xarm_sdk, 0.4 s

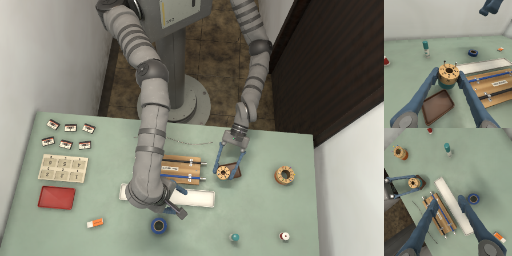R 717 -378 236, 18 28 -94, 52 -84 -15, 54. L 703 -164 101, 56 -72 -40, -81 -58 -10, 48. Camera 833 -430 1299, -27 20 -94, 52 85 3
right.set_servo_cartesian([717.2, -377.9, 235.5, -170.7, -17.2, 28.8])
right.set_gripper_position(371)
left.set_servo_cartesian([703.5, -163.6, 101.1, -165.9, -65.5, -67.4])
left.set_gripper_position(327)

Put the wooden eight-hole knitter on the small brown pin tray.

right.set_servo_cartesian([717.8, -388.2, 242.8, -170.7, -17.3, 28.9])
right.set_gripper_position(413)
left.set_servo_cartesian([698.5, -114.5, 74.8, -179.6, -69.3, -52.3])
left.set_gripper_position(263)
